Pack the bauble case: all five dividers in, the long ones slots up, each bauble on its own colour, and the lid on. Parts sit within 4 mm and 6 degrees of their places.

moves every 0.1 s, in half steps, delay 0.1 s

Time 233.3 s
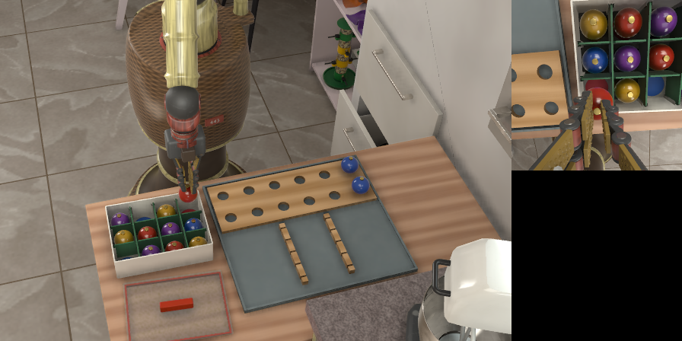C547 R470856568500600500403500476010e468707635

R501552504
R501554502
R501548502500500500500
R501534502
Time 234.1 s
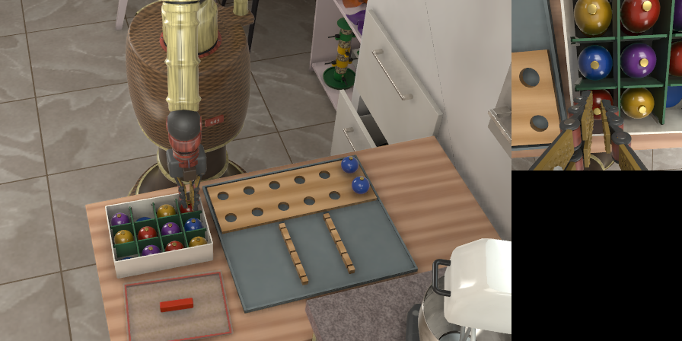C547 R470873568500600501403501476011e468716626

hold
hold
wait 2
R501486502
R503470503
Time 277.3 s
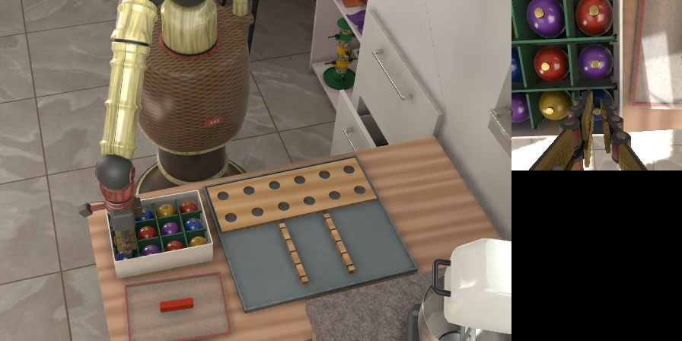C547 R435873529500600501524501403011e449734606

hold
hold
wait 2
R501484502
R504468500498500501519
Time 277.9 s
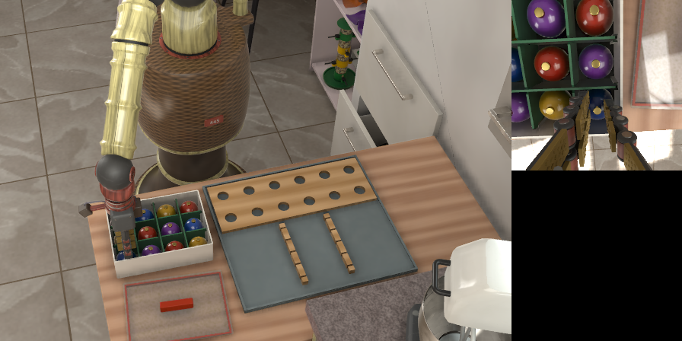C547 R435872529500600501524501403019e449734606

R515446488
R529436474500502500500
R550448451500504500500
R569472435500504500500
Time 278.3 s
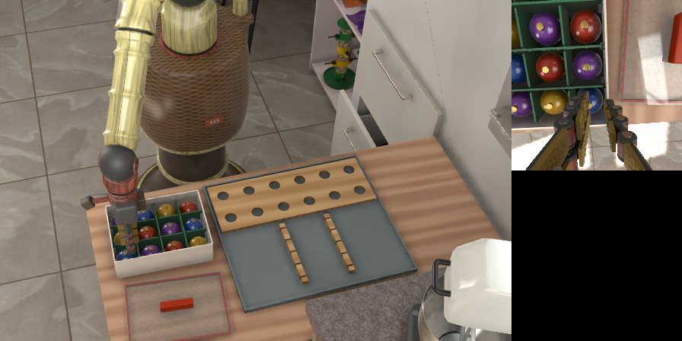C547 R440861523499600500523500403024e453730607

R578490425500504500500
R580496423499504498500
R577502426499504498500
R574512431497504499500
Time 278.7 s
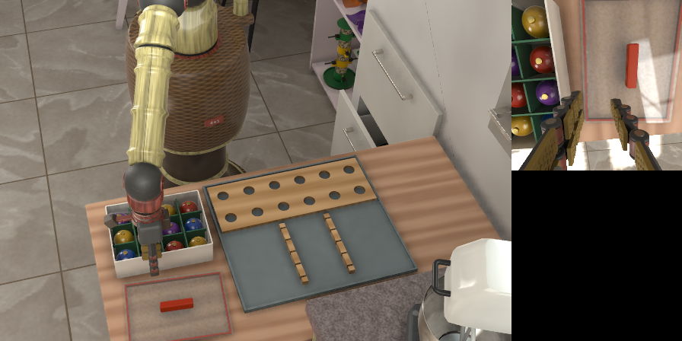C547 R457861506499600501520501402038e461741599

R560534445497504499500
R543552462497504499500
R521550481
R509534495
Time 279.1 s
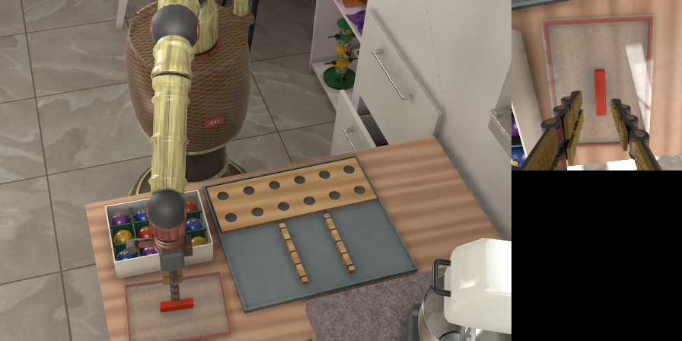C547 R466870497500600501518501402038e466755592

R501512502
hold
hold
R501498502
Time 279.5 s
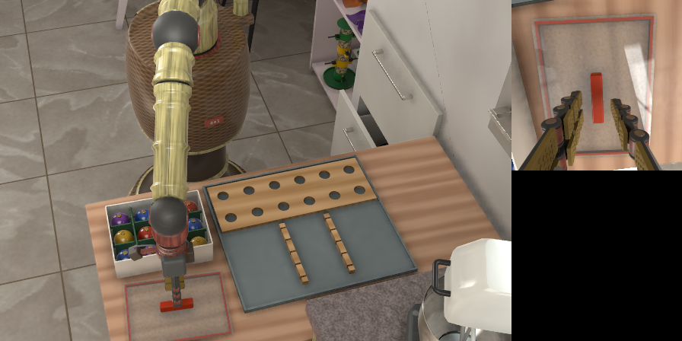C547 R466872497500600500518500402038e466756592

R501500502
R499508503
R499520503
R499532503
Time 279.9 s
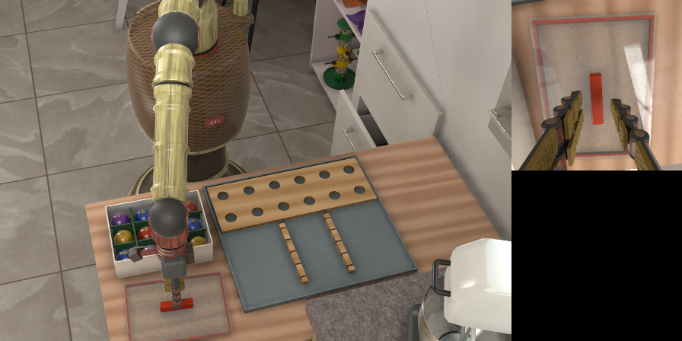C547 R466874497500600500518500402038e466757592

R499534503
R499530503
R501524504
R501512504
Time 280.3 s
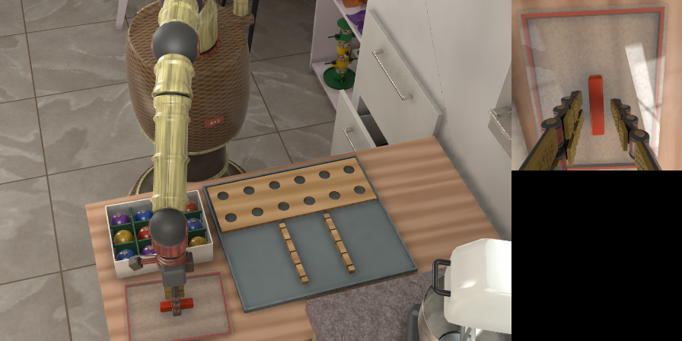C547 R466882497500600500518500402038e466763590

R501500502
hold
R501496502500500500462
R501496504
hold
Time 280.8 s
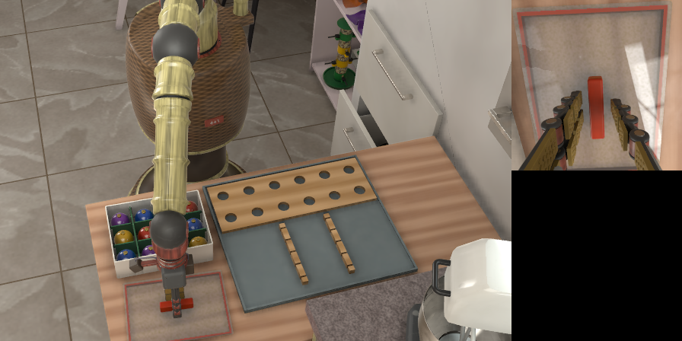C547 R466883496500600500518500402038e466764590

hold
hold
hold
hold
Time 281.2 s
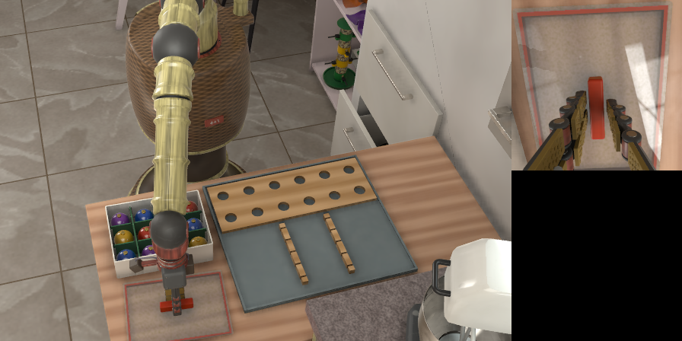C547 R466883497500600500518500402022e466763590

hold
hold
hold
hold
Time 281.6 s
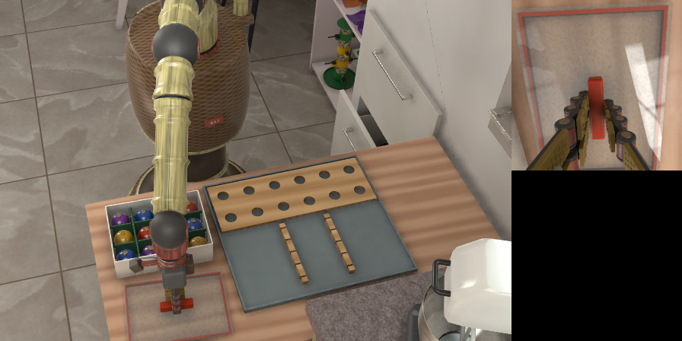C547 R466883497500600500518500402017e466763590

hold
R501482502
R501464502
R501432502
R500408506
R496394523
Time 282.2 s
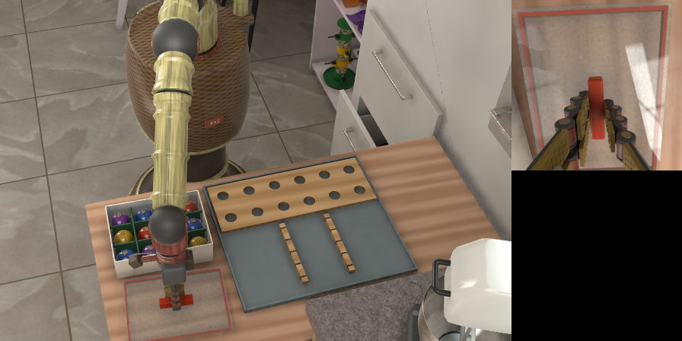C547 R466877496500600500518500402017e466759591

R489400543501498502500
R480428572
R475460597502496499500
R471484614502496499500
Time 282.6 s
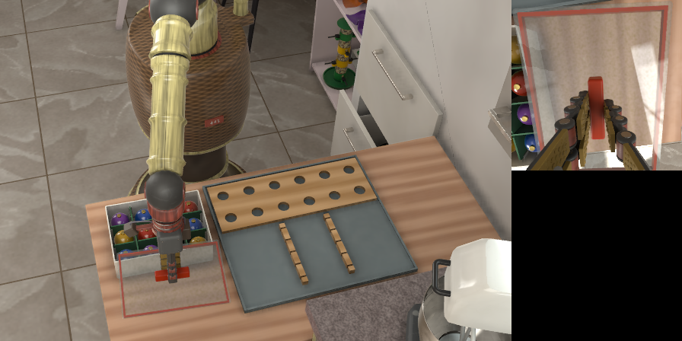C547 R463857507499600499519499402017e464735603

R469492615502496499500
R471496614503496501500
R472498611503494501500
R472500605
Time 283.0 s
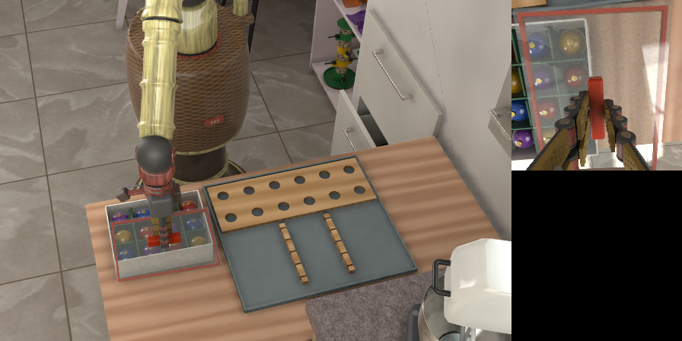C547 R457856531500600499522499402017e461720616

R474504595503496501500
R483510567
R491512538
R498510516502500499500
